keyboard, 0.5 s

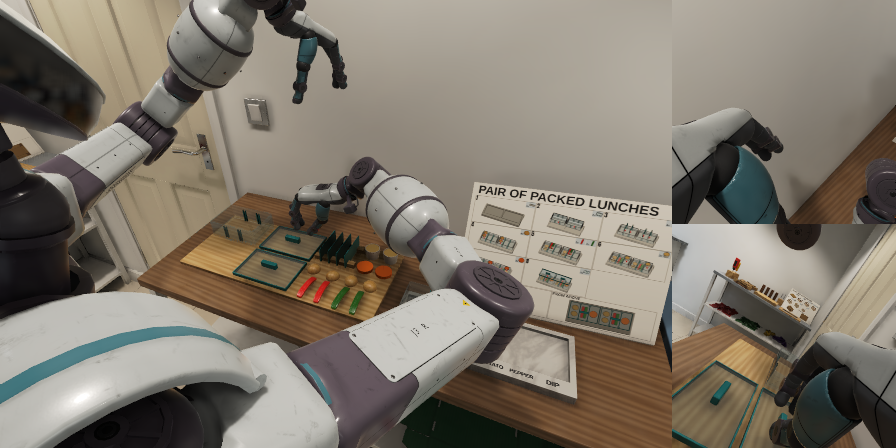R -121 593 857, -34 94 10, -85 -35 40, 17, tips 21 39 154, 30 77 155, 6 77 155. L -50 229 889, 0 100 0, -66 0 -75, 119, tips 22 14 152, 30 -130 154, 6 -130 154. Base. Camera 716, -3 57 82, 100 6 0

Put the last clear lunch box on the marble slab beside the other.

R> a93 f1 w71 i2 q1 l2
